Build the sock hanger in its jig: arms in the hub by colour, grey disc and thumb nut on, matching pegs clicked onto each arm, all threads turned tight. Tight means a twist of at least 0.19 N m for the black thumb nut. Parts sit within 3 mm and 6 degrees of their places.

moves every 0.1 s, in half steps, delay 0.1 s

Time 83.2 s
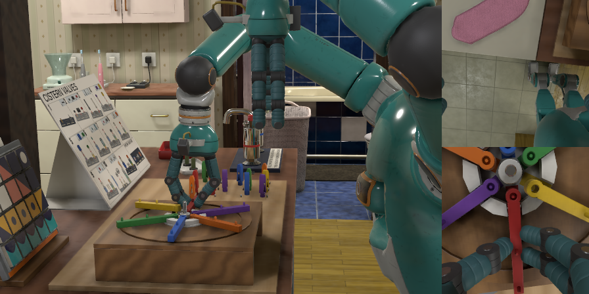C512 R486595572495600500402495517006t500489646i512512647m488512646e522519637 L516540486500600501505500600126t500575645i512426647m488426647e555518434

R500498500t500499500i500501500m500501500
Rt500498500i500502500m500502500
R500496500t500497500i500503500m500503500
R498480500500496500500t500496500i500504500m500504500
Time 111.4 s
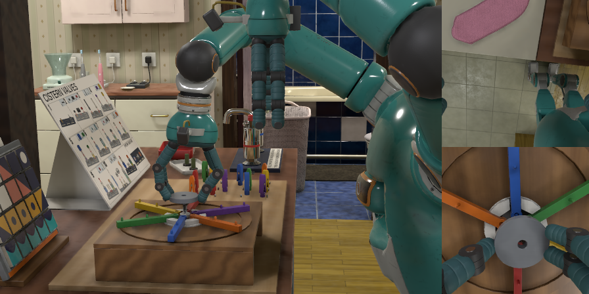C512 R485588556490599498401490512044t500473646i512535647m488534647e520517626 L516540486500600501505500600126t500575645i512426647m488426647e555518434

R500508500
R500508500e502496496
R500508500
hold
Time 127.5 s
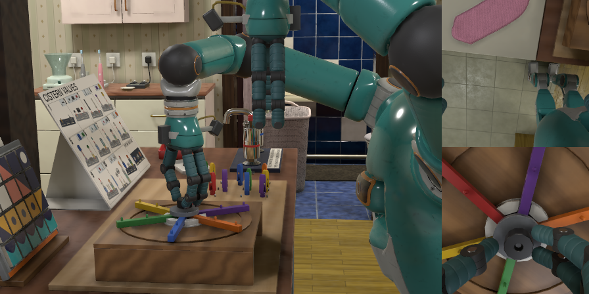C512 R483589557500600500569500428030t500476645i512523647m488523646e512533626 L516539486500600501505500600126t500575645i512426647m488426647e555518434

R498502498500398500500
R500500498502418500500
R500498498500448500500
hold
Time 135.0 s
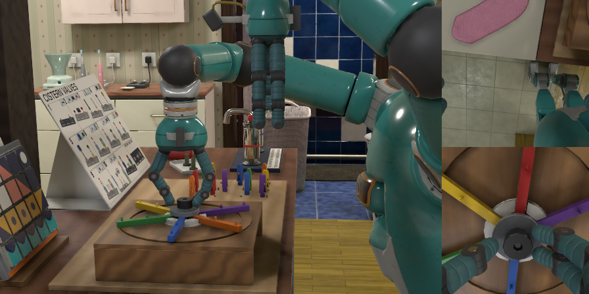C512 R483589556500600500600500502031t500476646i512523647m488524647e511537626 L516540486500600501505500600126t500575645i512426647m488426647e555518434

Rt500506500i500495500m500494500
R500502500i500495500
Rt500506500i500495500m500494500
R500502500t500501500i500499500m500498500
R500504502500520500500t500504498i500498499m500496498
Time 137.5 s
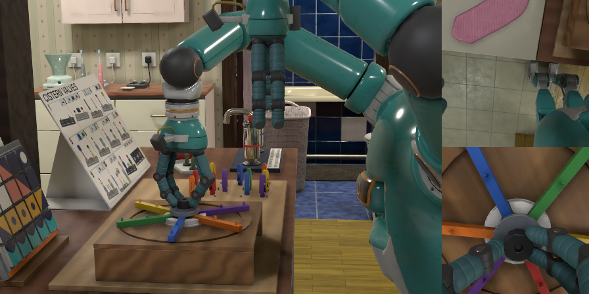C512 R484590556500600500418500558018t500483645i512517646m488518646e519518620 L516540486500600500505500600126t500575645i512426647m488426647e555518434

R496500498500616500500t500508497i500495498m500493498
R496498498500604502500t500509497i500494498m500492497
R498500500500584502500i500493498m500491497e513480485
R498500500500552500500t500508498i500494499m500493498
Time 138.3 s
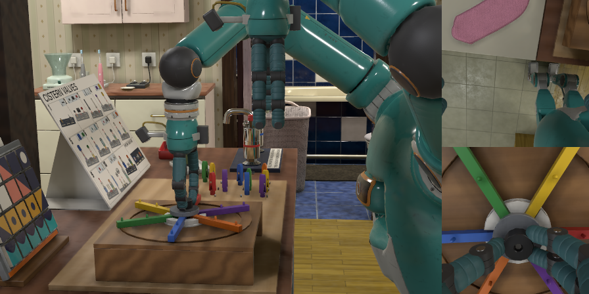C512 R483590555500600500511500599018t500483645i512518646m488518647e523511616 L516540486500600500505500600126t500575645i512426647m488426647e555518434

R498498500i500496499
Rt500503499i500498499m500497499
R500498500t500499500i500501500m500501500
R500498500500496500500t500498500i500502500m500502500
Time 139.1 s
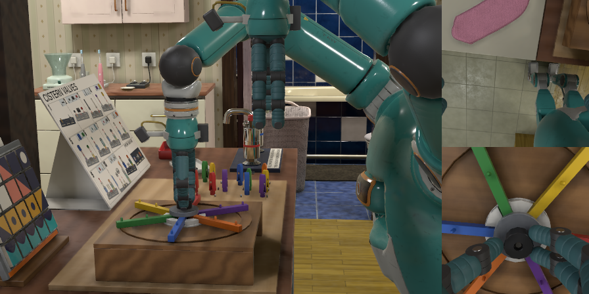C512 R483590555499600500490500599025t500479646i512521646m488522647e522512617 L516540486500600500505500600126t500575645i512426647m488426647e555518434

R502500500500390500500i500501500m500501500e487522517
R502500502500388500500m500499500
R502500502500388500500e489522515
R502502502500388498500
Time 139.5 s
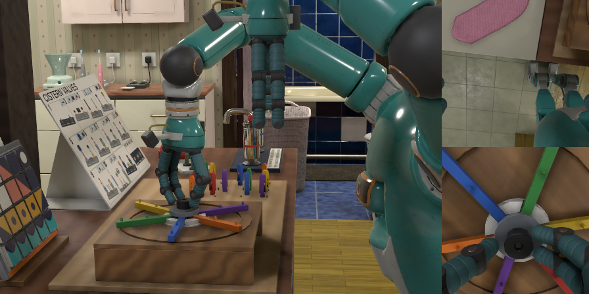C512 R484590555500600500423500564031t500476646i512523647m488524647e519517620 L516539486500600501505499600126t500575645i512426647m488426647e555518434

R502500502500388498500e488522511
R500500502500390500500
R500500502500390500500
R500502502500390498500e490522508
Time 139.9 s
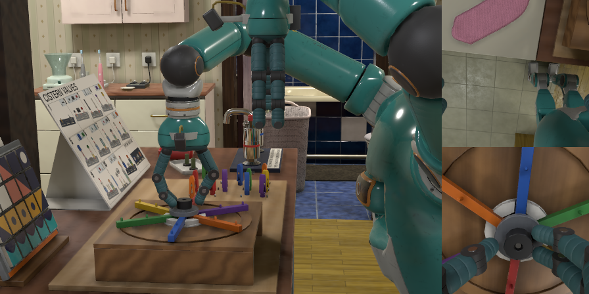C512 R484589556500600500401500487031t500476646i512523647m488524647e517522623 L516539486500600501505500600126t500575645i512426647m488426647e555518434

R498500502500388498500
R500500502500388500500
R500502502500388500500e492518504
R498500502500390500500
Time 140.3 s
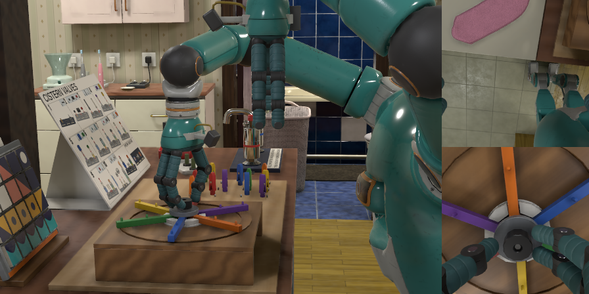C512 R484590556500600500443500418031t500476646i512523647m488524647e514527625 L516540486500600501505500600126t500575645i512426647m488426647e555518434

R498498500500390498500
R498502502500390498500e492520502
R496502500500388500500
R498500500500388500500e494516500
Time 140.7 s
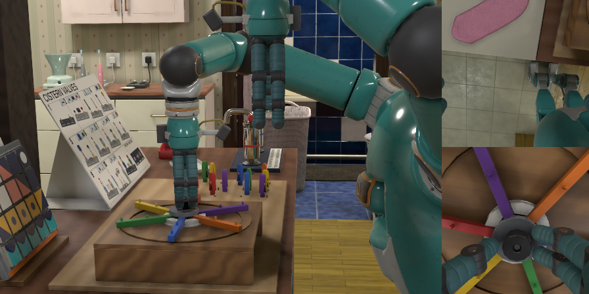C512 R484590557500600500521500402031t500476646i512523647m488524647e513531626 L516540486500600501505500600126t500575645i512426647m488426647e555518434

R498500498500388498500
R498500498500388498500e496512498
R498500498500388500500
R500500498500392500500
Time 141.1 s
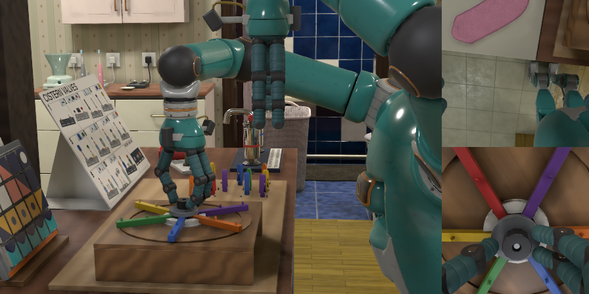C512 R483590556500600500586500449031t500476646i512523647m488524647e512535626 L516540486500600500505500600126t500575645i512426647m488426647e555518434

R500500498500408500500
R500500498500428500500e498506498
R500500500500458500500
R500500500
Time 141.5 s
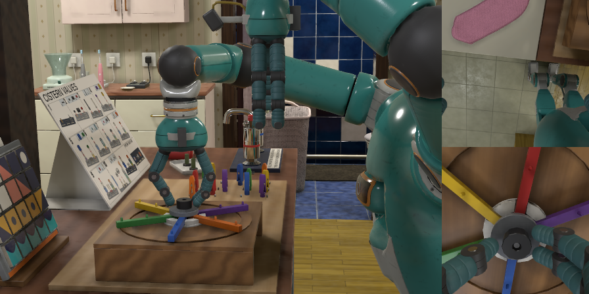C512 R483590556500600500599500515031t500476646i512523647m488524647e511538626 L516539486500600500505500600126t500575645i512426647m488426647e555518434

hold
hold
Rt500505500i500496500m500495500
R500502500i500495500
Rt500505500i500495500m500494500
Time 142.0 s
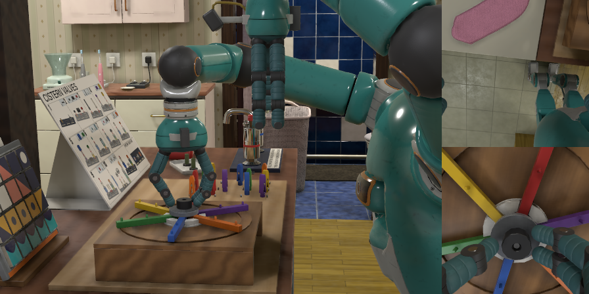C512 R483590556500600500598500521029t500477646i512523647m488523647e511538626 L516540486500600500505500600126t500575645i512426647m488426647e556518434

R500502500500504500500t500505500i500495500m500495500
R500502500500528500500t500502499i500499499m500498499
R500502500500556500500t500506498i500497499m500495498
R500502502500582500500t500510496i500494498m500492497e504490500
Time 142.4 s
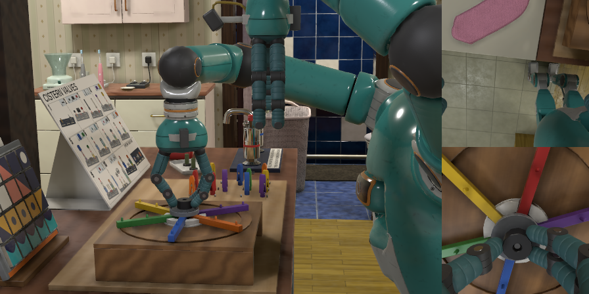C512 R483590556500600500599500513021t500481646i512518647m488519647e511538626 L516540486500600500505500600126t500575645i512426647m488426647e556518434

R500500502500602500500t500510496m500491497
R502500502500610500500t500510496i500493498m500490497e506482502
R502500502500610502500
R502500502500610502500
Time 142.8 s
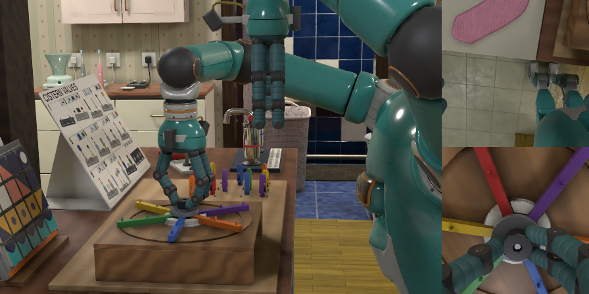C512 R483590556500600500584500446019t500482645i512517646m488518646e512535626 L516540486500600501505499600126t500575645i512426647m488426647e555518434

R502500500500612500500e506482498
R502500500500612500500
R502500500500612500500e508476494
R502500500500612500500
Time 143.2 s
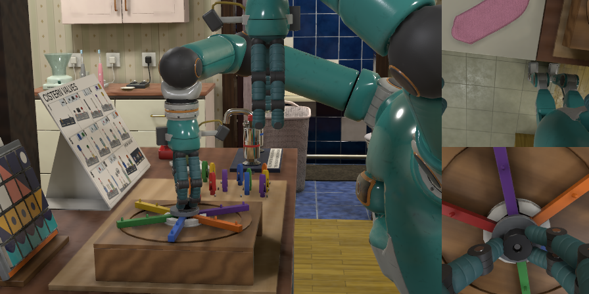C512 R483590557500600500518500402018t500482645i512517646m488518646e513532626 L516540486500600500505500600126t500575645i512426647m488426647e555518434

R504500498500612500500
R502500498500612502500e508480496
R502500498500612500500
R502500498500610500500e510476490
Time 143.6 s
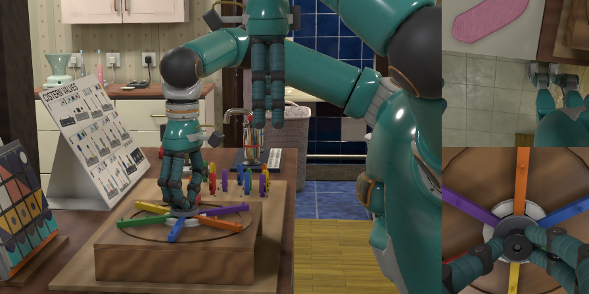C512 R484590556500600500440500420018t500482645i512517646m488518646e514527625 L516539486500600500505500600126t500575645i512426647m488426647e555518434

R502500496500612500500
R500498496500612500500
R500500496500612500500e511474487
R500500498502612500500
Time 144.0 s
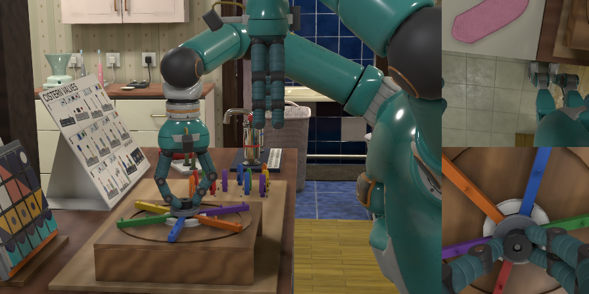C512 R484590556500600500401500490018t500482645i512517646m488518646e516523623 L516540486500600500505500600126t500575645i512426647m488426647e555518434

R500500496500610502500
R498500498500612502500e511478487
R498500498500612500500
R498500498500610500500e513476481
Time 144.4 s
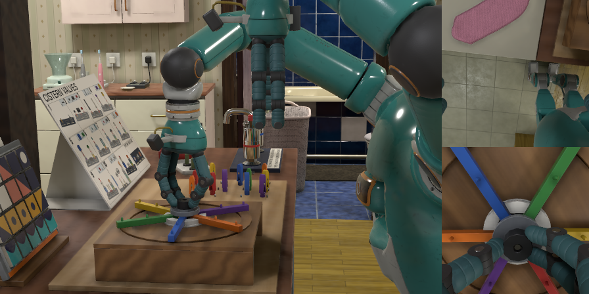C512 R484591556500600500425500567018t500482645i512517646m488518646e519518621 L516540486500600500505500600126t500575645i512426647m488426647e555518434

R498500498500608500500
R498498498500594502500
R498498500500572500500e511482487
R498500500500540500500
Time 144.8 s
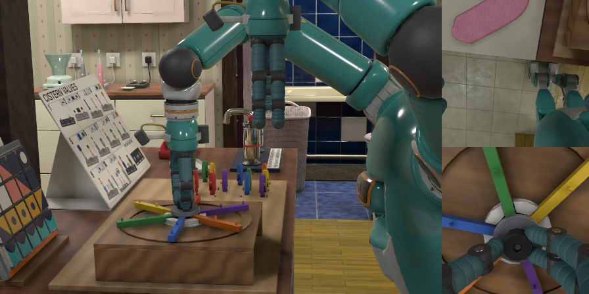C512 R483591555500600500493500600018t500482645i512517646m488518647e522513617 L516540486500600500505500600126t500575645i512426647m488426647e555518434

R498500498500514500500
hold
hold
R500498500t500507498i500495499m500493498
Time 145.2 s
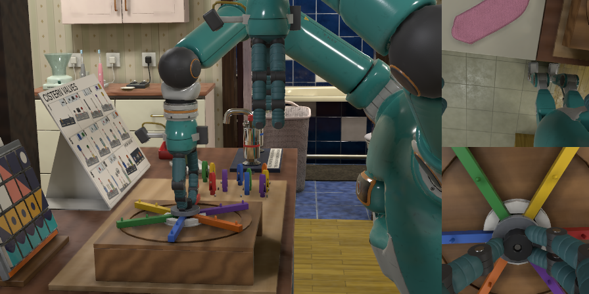C512 R483591556500600500511500599018t500482645i512517646m488518647e522512616 L516540486500600500505500600126t500575645i512426647m488426647e556518434

Rt500502499i500498499m500498499
Rt500499500i500501500m500501500
R500498500500496500500t500498500i500502500m500502500
R500498500500472500500t500497500i500503500m500503500
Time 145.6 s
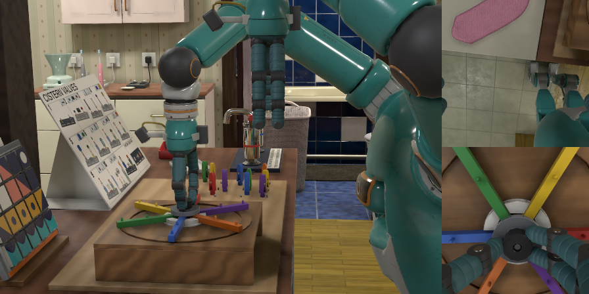C512 R483590556500600500511500599020t500481645i512518646m488519647e523512616 L516540486500600500505500600126t500575645i512426647m488426647e556518434

R500498500500444500500t500496500i500504500m500504500
R502500500500416500500
R502500500500396500500e489520517
R502500502500388500500t500499500i500502500
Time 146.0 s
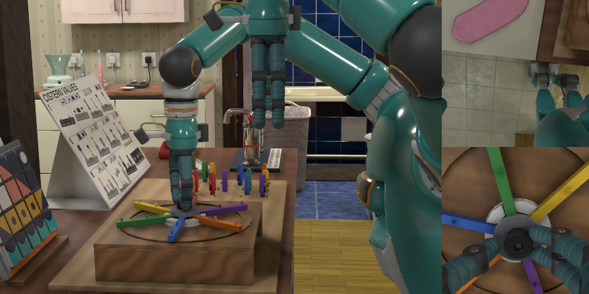C512 R483590555500600500473500596028t500477645i512522646m488523647e521514618 L516540486500600501505499600126t500575645i512426647m488426647e556518434

R504500500500386498500t500499500e489522515
R502500502500386498500
R502500502500386498500
R502500502500386500500e491520512
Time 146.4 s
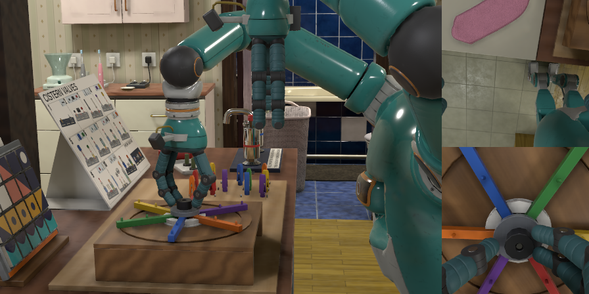C512 R484590556500600500410500545031t500476645i512523646m488524647e518519621 L516540486500600501505500600126t500575645i512426647m488426647e555518434

R500502502500386500500
R500500502500386500500
R500500502500386498500e490522508
R498500502500386498500
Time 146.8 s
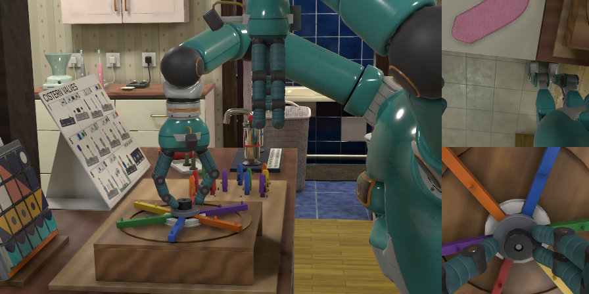C512 R484590556500600500407500462031t500476645i512523646m488524647e516525624 L516540486500600501505499600126t500575645i512426647m488426647e555518434

R498500502500386498500e492520506
R500502502500386500500
R498500500500386500500e494518506
R498500502500386498500
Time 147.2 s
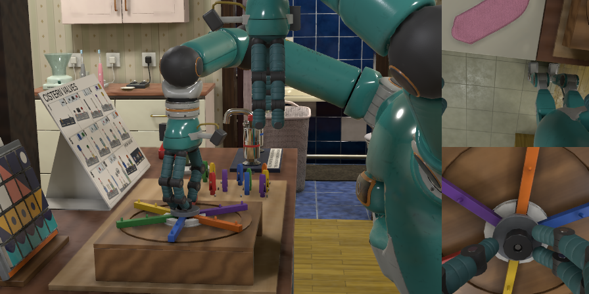C512 R484590556500600500467500406031t500476645i512523646m488524647e514529626 L516540486500600500505500600126t500575645i512426647m488426647e555518434

R498500500500386498500e494516500
R498502500500386500500
R498500498500386500500
R498500498500386498500e494516496
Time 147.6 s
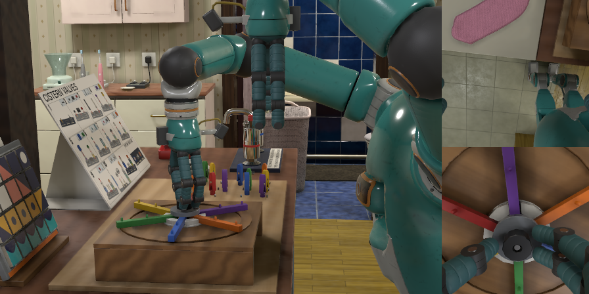C512 R483590557500600500549500413031t500476645i512523646m488524647e512533626 L516540486500600500505500600126t500575645i512426647m488426647e555518434

R498500498500386500500
R500500498500386500500
R500500498500386498500e496514500
R498500498500386498500
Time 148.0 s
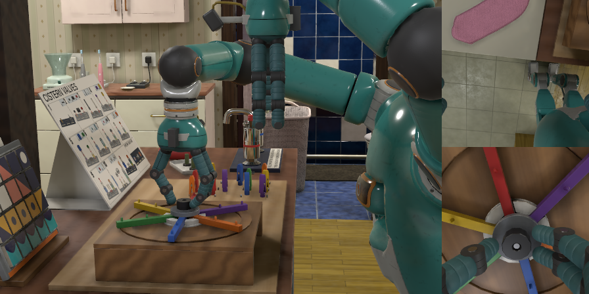C512 R483590556500600500598500478031t500476645i512523646m488524647e511537626 L516540486500600501505499600126t500575645i512426647m488426647e555518434

R500500498500388500500
R500502498500404500500e496510496
R500500498500426500500
R500500498500458500500
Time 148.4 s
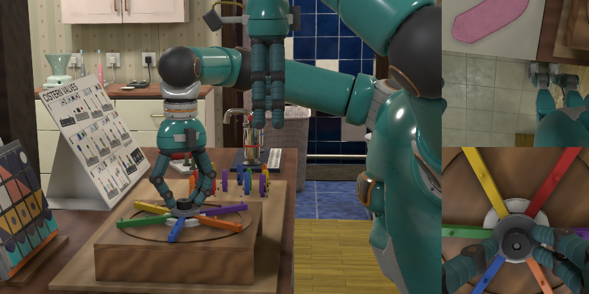C512 R483590556500600500584500554031t500476645i512523646m488524647e510540625 L516540486500600500505500600126t500575645i512426647m488426647e555518434

hold
R500500500
hold
Rt500504500i500496500m500495500
Rt500505500
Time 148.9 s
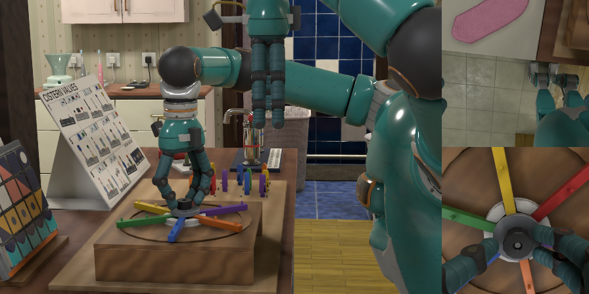C512 R483590556500600500573500569031t500476645i512523646m488524647e510540625 L516540486500600501505500600126t500575645i512426647m488426647e555518434

R500502500i500495500m500494500
Rt500505500i500495500m500494500
R500504500i500495500m500499500
Rt500506498i500496499m500495498
R498504500500504500500t500516492i500488495m500486494
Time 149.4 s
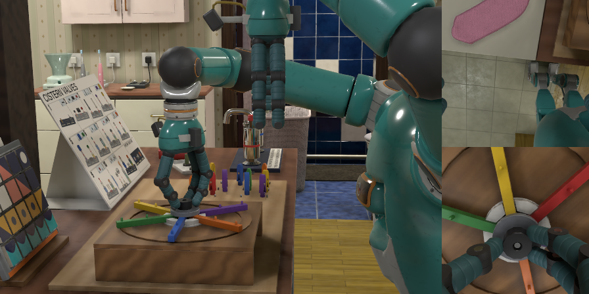C512 R483590556500600500573500569021t500481646i512518647m488519647e510540625 L516540486500600500505500600126t500575645i512426647m488426647e555518434

R498504502500528500500t500525487i500481492m500479491
R500502502500558500500t500518492i500486495m500485494
R500502502500584500500e504486504
R500502502500604500500i500487495
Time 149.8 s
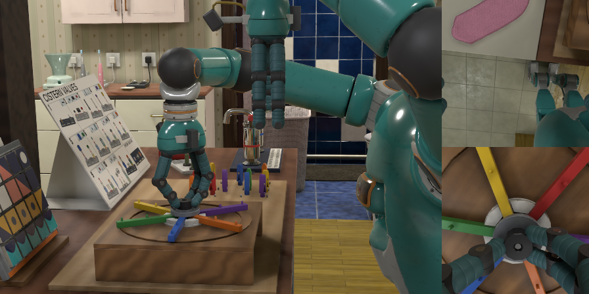C512 R483590556500600500586500552017t500483644i512517646m488517646e510540625 L516540486500600500505500600126t500575645i512426647m488426647e555518434

R500502502500614502500
R500502502500614502500e506484504
R502502502500614502500t500520491i500484494m500483494
R502502502500614500500t500522489i500482493m500481493
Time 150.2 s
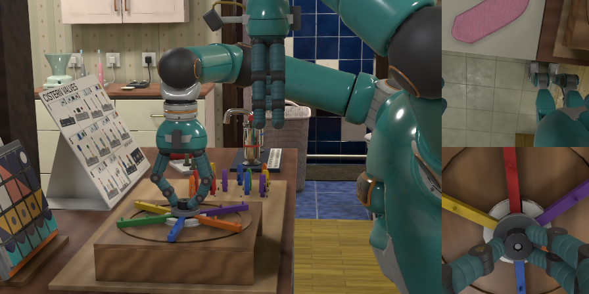C512 R483590556500600500597500475017t500483644i512517646m488517646e511537626 L516540486500600500505500600126t500575645i512426647m488426647e555518434

R502502502500614500500t500524488i500481492m500480492e506482500
R504500500500614500500i500482492m500481492
R504500500500614502500t500523488
R504502500500614500500i500482493e506480496
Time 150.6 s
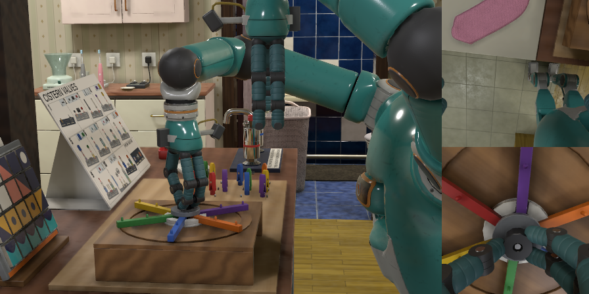C512 R483591557500600500545500411016t500483644i512516646m488516646e512533626 L516540486500600500505500600126t500575645i512426647m488426647e555518434

R504502500500616500500
R504500498500614500500
R502500498500614500500t500521490i500484493m500483493e508478494
R502500496502614500500t500524488i500482492m500481492
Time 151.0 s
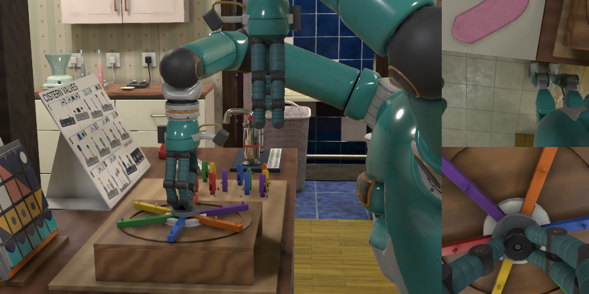C512 R484591557500600500463500407016t500483644i512516646m488516646e514530626 L516540486500600500505500600126t500575645i512426647m488426647e555518434

R502500496502616500500
R502502496500614502500e510478494
R500502496500614502500
R500500496500612500500e511474487
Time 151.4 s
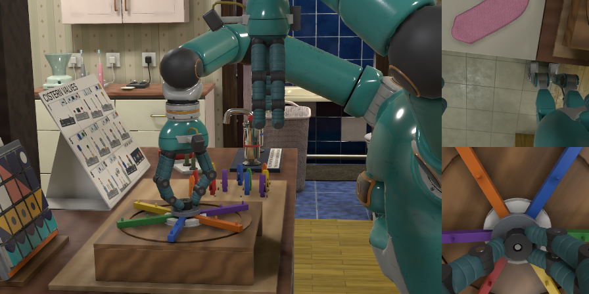C512 R484591556500600500406500466016t500483644i512516645m488516646e515525624 L516540486500600500505500600126t500575645i512426647m488426647e555518434

R498500496500596500500
R498500496500574500500
R498500498500542500500t500522490i500483494m500482493
Rt500524488i500481492m500480492
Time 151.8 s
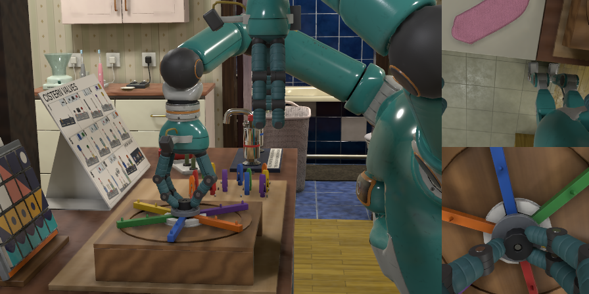C512 R484591556500600500406500535016t500483644i512517645m488516646e517521622 L516540486500600500505500600126t500575645i512426647m488426647e555518434

hold
hold
R498500498500526502500
R498500496500552502500
